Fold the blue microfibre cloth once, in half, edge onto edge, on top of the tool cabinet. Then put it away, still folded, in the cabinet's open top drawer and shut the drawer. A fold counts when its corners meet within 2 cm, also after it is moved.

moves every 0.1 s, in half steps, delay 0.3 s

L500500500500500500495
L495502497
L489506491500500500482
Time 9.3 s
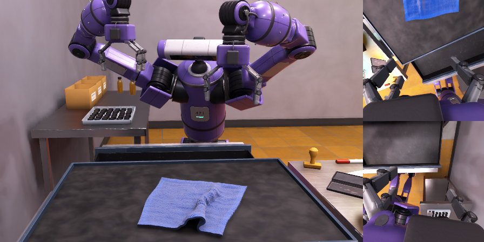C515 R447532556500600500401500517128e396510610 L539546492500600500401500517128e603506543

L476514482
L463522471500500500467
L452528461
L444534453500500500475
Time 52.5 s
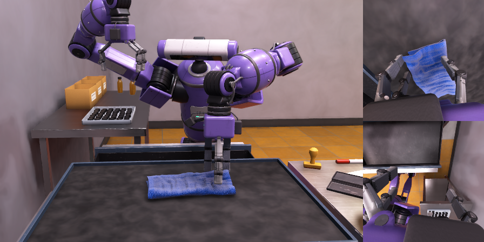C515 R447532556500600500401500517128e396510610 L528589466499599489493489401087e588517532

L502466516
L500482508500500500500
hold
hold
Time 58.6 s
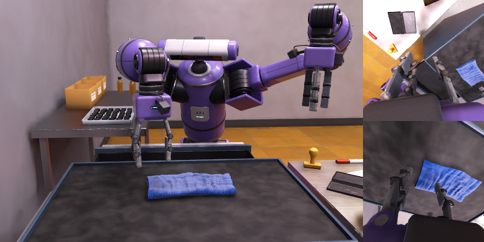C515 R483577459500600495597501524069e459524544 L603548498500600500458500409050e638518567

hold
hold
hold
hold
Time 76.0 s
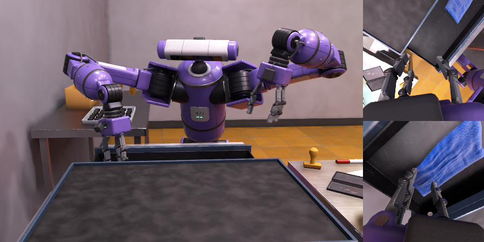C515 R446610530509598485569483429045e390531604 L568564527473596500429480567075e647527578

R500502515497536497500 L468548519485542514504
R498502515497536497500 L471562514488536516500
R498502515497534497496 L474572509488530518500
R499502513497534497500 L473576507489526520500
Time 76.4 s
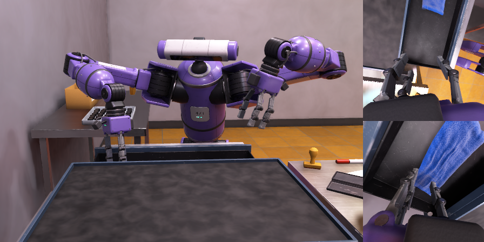C515 R445611533507598481547480414040e389532609 L559572532465594501461484591079e649528580

R499500513495534497500 L472578505489524520503
R499500513495530495500 L474580505486522518500
R499502511496526495500 L474578505486522518500
R498502509497520497500 L476570504486520518500
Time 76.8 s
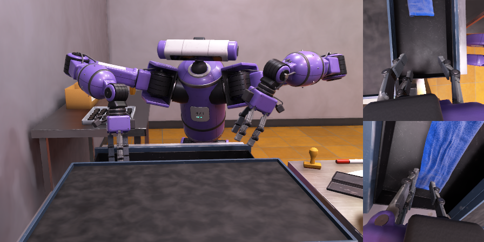C515 R445611536504597477526477406036e388532611 L554586534454589502481488597081e650530582

R499500504499512498500 L480562503488516516500
L486544504492512510500
R500500500 L492528502495506505500
hold
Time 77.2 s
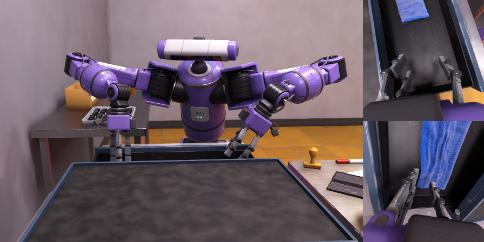C515 R445611538502596474507474404036e387532615 L547604535441581502500498600082e651533581

L500504500498500501500
hold
hold
R499512498
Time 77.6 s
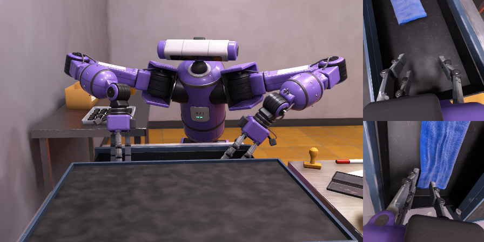C515 R445611538502597474507474404036e387532615 L546607536439579502503500600082e650533580

R498526499
R498536499
R495540497
R498534499
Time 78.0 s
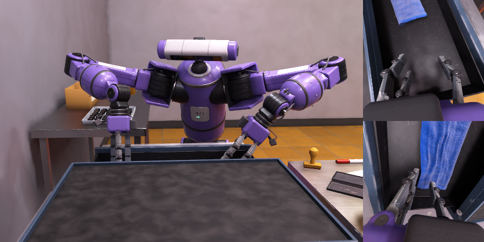C515 R445614538502597474507474404036e387533614 L547607536439579502503500600082e650533580

R500522500
R501508496
R497502490
R498502484
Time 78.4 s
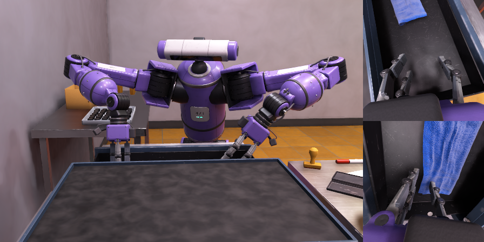C515 R444621538502597474507474404036e387534612 L547607536439580502503500600082e650533580

R497502480
R496502478
R496502478
R497502480498500501500
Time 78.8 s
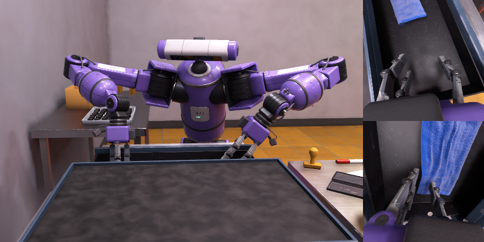C515 R444621535502597474507474404036e388535609 L547607536439580501503500600082e650533580

R496502485500500500506
R497502488504500501500
R499502490508500500514
R501500487508500500500
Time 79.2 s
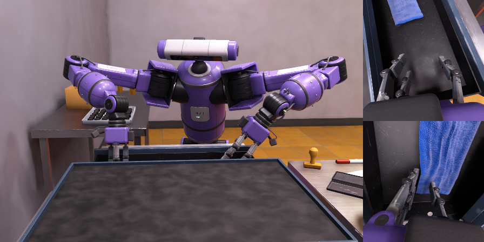C515 R443621531502597474507474404036e388535606 L547607536439580502503500600082e650533580

R501500487508500500519
R501502489506500500500
R502502491504500501509
R501502489504500501500
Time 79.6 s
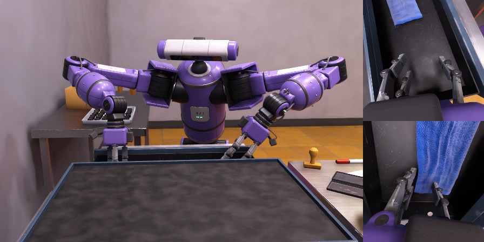C515 R443621528502598481507481402057e390535602 L547607536439580502503500600082e650533580

R501502489504500501509
R501502487504500501500e506496484
R501504489504500501508e506496484
R499502490e506498486
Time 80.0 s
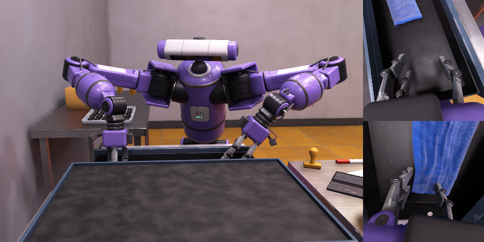C515 R443621526501599484507484401074e391536598 L547607536439580502503500600082e650533580

R500504492504500499500
R500502494502500499500
hold
hold
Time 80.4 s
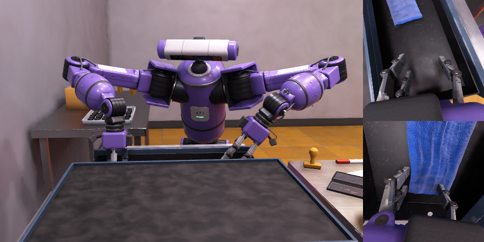C515 R444622524501599487507487401082e392535594 L547607536439580502503500600082e650533580

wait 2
R501494502
R502486501
R504472501
R504462501500498500500
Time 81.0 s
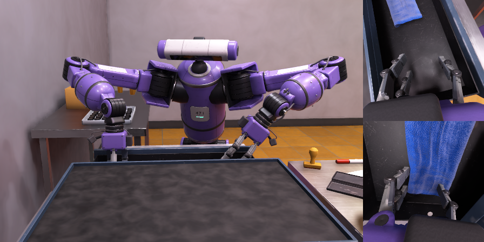C515 R444622524501599488507488401082e392535594 L547607536439580502503500600082e650533580

R505460503501488502500
R504466501503474503493
R502478499504450505500
R501486498504430507487
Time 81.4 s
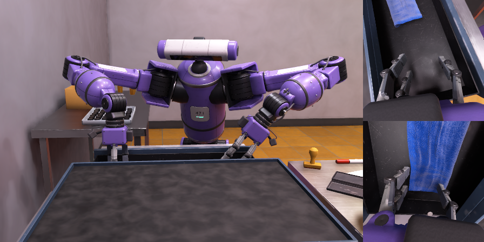C515 R444615524501599487509487401082e392533596 L547607536439580502503500600082e650533580

R500492500506418509500e506494490
R499496498506412509488e508494485
R499496496506412507500
R499496498507412504494
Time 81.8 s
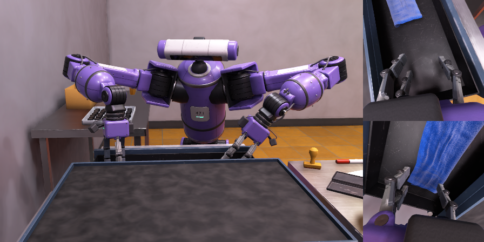C515 R445611524501600491549491413069e393532594 L547607536439580502503500600082e650533580

R498496499507410504500
R498498499505410505496e506496490
R495498497503410503500
R492500494501410504500
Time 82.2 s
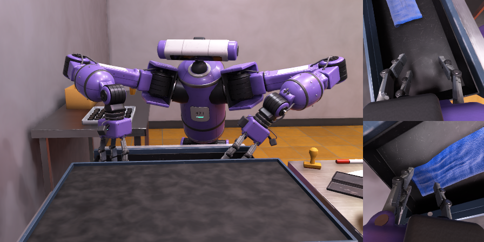C515 R445610524501600497593498462057e394533592 L547607536439580502503500600082e650533580

R488506493497410505500
R484510494496410507495
R484508494496412507500e496502507
R484508494496412509500e496496509
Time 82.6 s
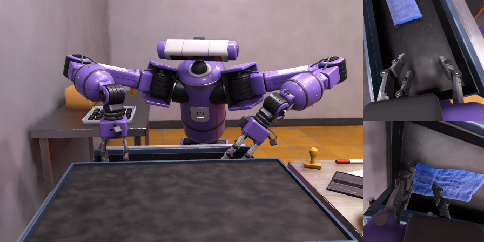C515 R443610523499600498596501530053e394533591 L547607536439580502503500600082e650533580

R483508492497410511497
R483510492497410511495
R483510492499414511500
R484508494499422513500
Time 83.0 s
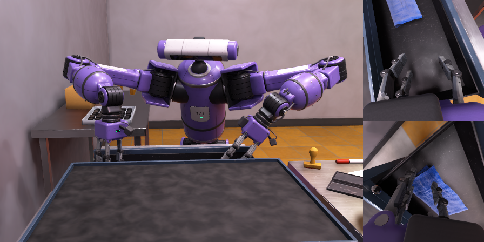C515 R440611522496600494563507578048e394533592 L547607536439580502503500600082e650533580

R488504495499442511500
R493504498500462506500
R498502499501480504500
hold
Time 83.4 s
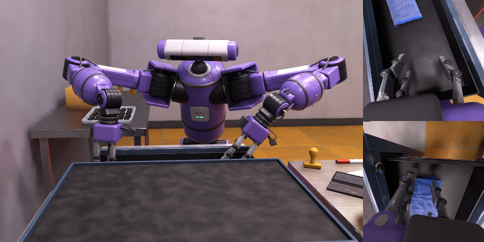C515 R436613520493599489503511599043e393535594 L546607536439580502503500600082e650533580

R500500500
hold
hold
R496508501
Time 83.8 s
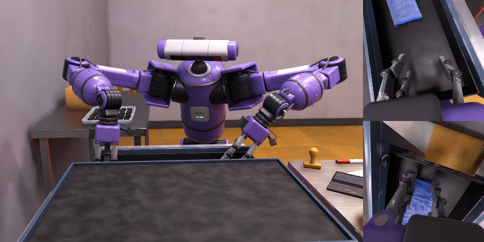C515 R436614520491599488484511598043e392535594 L547607536439580502503500600082e650533580

R492518500e499500502
R491528498
R493530498
R498526501
R500516500
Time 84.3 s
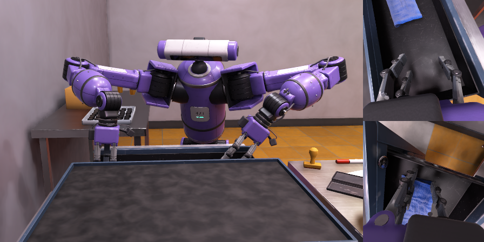C515 R435616520491599488484511598043e392535594 L547607536439580502503500600082e650533580

R500508500500500500497
R500504500500500500510
R499504498500500500503
R501504496502500499507
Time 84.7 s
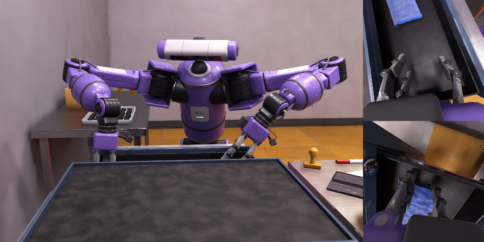C515 R434621520492599488484511598043e392537593 L547607536439580502503500600082e650533580

R501504496
R501504496502500501514
R501504496
R501504496502500499512
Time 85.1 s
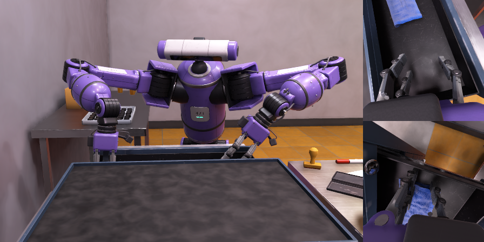C515 R434621519492599488484510598041e392537593 L547607536439580502503500600082e650533580

R501504496
R500504494501502502504
R500504494501502502500
L499500498
